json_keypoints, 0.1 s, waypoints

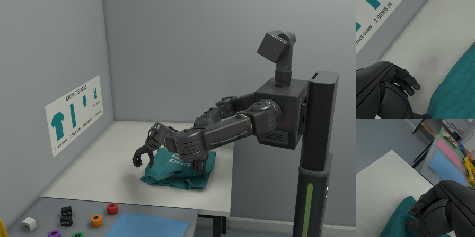R 309 220 57, 0 0 -100, -26 97 0, 0, tips 13 33 103, 17 44 105, 4 45 105, -11 40 102, -24 42 92. L 565 278 59, 0 0 -100, -100 -3 0, 40, tips 13 -13 104, 18 -66 105, 3 -65 105, -10 -66 102, -23 -68 91. Base. Camera -241 1410 775, 46 -82 -34, -88 -48 -3
{"right": {"points": [308.5, 219.7, 177.0, 311.1, 209.9, 57.1, 306.0, 229.2, 57.0], "thumb": [12.6, 32.6, 103.5], "index": [17.2, 44.4, 104.9], "middle": [3.7, 45.2, 105.1], "ring": [-10.6, 40.3, 102.4], "little": [-23.6, 41.8, 92.2]}, "left": {"points": [565.5, 278.8, 179.0, 535.1, 277.5, 59.1, 595.4, 279.2, 58.9], "thumb": [12.6, -12.5, 104.3], "index": [17.7, -65.6, 105.4], "middle": [3.3, -65.3, 105.0], "ring": [-10.3, -66.0, 102.4], "little": [-23.1, -68.0, 91.4]}, "base": [0.0, 0.0, 0.000]}

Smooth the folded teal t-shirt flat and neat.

{"right": {"points": [308.8, 220.8, 176.9, 311.4, 210.7, 56.9, 306.3, 230.0, 56.8], "thumb": [13.8, 44.8, 98.5], "index": [17.2, 38.0, 102.6], "middle": [3.8, 41.5, 103.6], "ring": [-10.3, 40.6, 101.7], "little": [-23.5, 42.8, 92.2]}, "left": {"points": [568.1, 273.4, 168.0, 537.8, 272.6, 48.0, 598.2, 273.4, 47.9], "thumb": [12.7, -12.8, 104.2], "index": [17.6, -66.0, 105.3], "middle": [3.4, -65.1, 104.9], "ring": [-10.5, -66.6, 102.4], "little": [-23.0, -68.1, 91.4]}}
